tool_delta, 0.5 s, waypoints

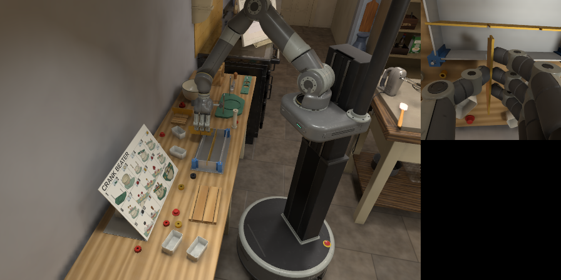R -28 910 1300, -2 99 -10, -17 -10 -98, 0, tips 0 -12 174, 30 9 177, 0 9 177, -30 9 177. Base. Camera 1036, 1 61 79, 100 -1 0

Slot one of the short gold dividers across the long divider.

R573498510498499501500t500519490i500491496m500491496r500489496 B500500500
